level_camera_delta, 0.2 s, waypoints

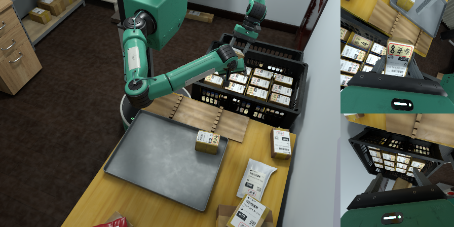R 293 887 914, 35 86 37, -94 32 14, 88. L 329 891 1084, -34 86 -37, -94 -30 16, 63. Base. Camera 1916, 0 79 61, 100 0 0

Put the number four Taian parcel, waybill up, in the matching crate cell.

R481519465503527517500 L486511501496527484497 B500500500
